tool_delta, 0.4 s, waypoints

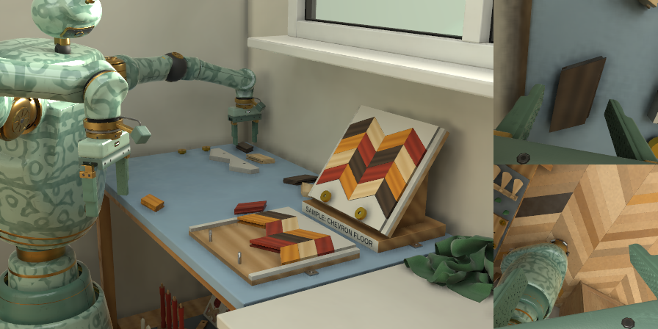R -256 412 1155, 0 100 0, -28 0 -96, 110. L -6 592 2277, 1 100 -1, -89 0 -46, 66. Base. Camera 628, 0 29 96, 100 0 0

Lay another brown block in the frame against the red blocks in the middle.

R500500500 L496500520500500499500 B500500500
